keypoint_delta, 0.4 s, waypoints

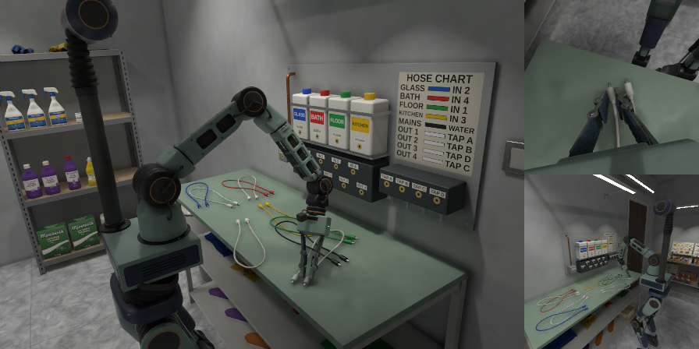R 103 667 989, -21 87 -45, -91 -1 42, 16. Base. Camera 700, -2 32 95, 100 6 0

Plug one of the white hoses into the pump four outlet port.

R500504500496500502504500498 B500500500
